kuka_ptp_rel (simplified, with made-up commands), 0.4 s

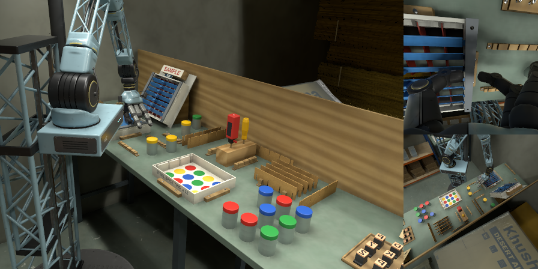R joints -87 34 -5 123 -7 29 138, 162 499 66, 10 -11 -99, 64 -75 15, 28, tips 0 -27 158, 30 124 157, 0 25 160, -30 123 158. Torso joints 563. Base. Camera 480 -1136 672, 2 93 -37, 100 0 6

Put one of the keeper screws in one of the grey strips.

PTP_REL {A1 0.97, A2 -2.26, A3 1.20, A4 0.06, A5 -1.13, A6 2.23, A7 0.85}
GRIP(28.1)
SET_ring({ring_x 0.0, ring_y 1.1, ring_z -1.3})
